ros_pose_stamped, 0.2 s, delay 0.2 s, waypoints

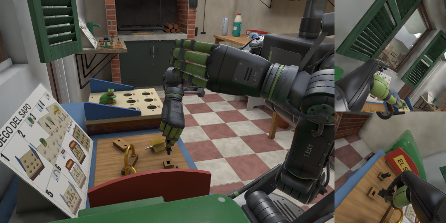R 511 55 101, 31 0 -95, -1 100 0, 6, tips 15 31 124, 16 59 125, 7 45 63, -10 43 56, -22 42 51. L 492 267 430, 19 -98 -5, -94 -17 -29, 96, tips 15 12 123, 21 -106 124, 4 -106 125, -13 -107 122, -28 -104 102. Base. Camera 660 710 518, -19 -89 -41, -98 21 1
right_pose: {position: {x: 0.5112, y: 0.0554, z: 0.1008}, orientation: {x: -0.006, y: 0.987, z: -0.001, w: 0.159}}
right_gripper: {position: 0.0061}
right_thumb: {thumb_x: 0.0153, thumb_y: 0.0311, thumb_z: 0.1242}
right_index: {index_x: 0.0157, index_y: 0.0593, index_z: 0.1250}
right_middle: {middle_x: 0.0067, middle_y: 0.0451, middle_z: 0.0625}
right_ring: {ring_x: -0.0104, ring_y: 0.0430, ring_z: 0.0557}
right_little: {little_x: -0.0220, little_y: 0.0415, little_z: 0.0511}
left_pose: {position: {x: 0.4923, y: 0.2673, z: 0.4295}, orientation: {x: 0.485, y: -0.539, z: 0.591, w: 0.354}}
left_gripper: {position: 0.0960}
left_thumb: {thumb_x: 0.0150, thumb_y: 0.0120, thumb_z: 0.1231}
left_index: {index_x: 0.0211, index_y: -0.1056, index_z: 0.1242}
left_middle: {middle_x: 0.0040, middle_y: -0.1062, middle_z: 0.1253}
left_ring: {ring_x: -0.0126, ring_y: -0.1069, ring_z: 0.1215}
left_little: {little_x: -0.0281, little_y: -0.1044, little_z: 0.1022}
base: {forward: 0.0000, left: 0.0000, turn_left: 0.000}

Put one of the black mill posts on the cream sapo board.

right_pose: {position: {x: 0.5203, y: 0.0087, z: 0.1342}, orientation: {x: 0.066, y: 0.985, z: -0.011, w: 0.157}}
right_gripper: {position: 0.0000}
right_thumb: {thumb_x: 0.0161, thumb_y: 0.0420, thumb_z: 0.1212}
right_index: {index_x: 0.0174, index_y: 0.0487, index_z: 0.1215}
right_middle: {middle_x: 0.0067, middle_y: 0.0452, middle_z: 0.0626}
right_ring: {ring_x: -0.0106, ring_y: 0.0433, ring_z: 0.0555}
right_little: {little_x: -0.0214, little_y: 0.0411, little_z: 0.0519}
left_pose: {position: {x: 0.4924, y: 0.2667, z: 0.4295}, orientation: {x: 0.485, y: -0.539, z: 0.591, w: 0.353}}
base: {forward: 0.0003, left: -0.0001, turn_left: 0.000}
